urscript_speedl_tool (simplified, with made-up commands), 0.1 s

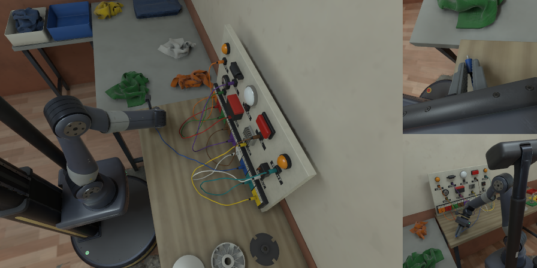R -244 890 638, -44 70 56, 79 1 61, 12. Base. Camera 925, 4 86 52, 100 -4 0

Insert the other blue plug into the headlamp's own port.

speedl(in_tool([0.106, -0.009, -0.158, -0.49, 0.00, 0.46]), a=5)
rq_move(255)
set_base([0.000, 0.000, 0.00])
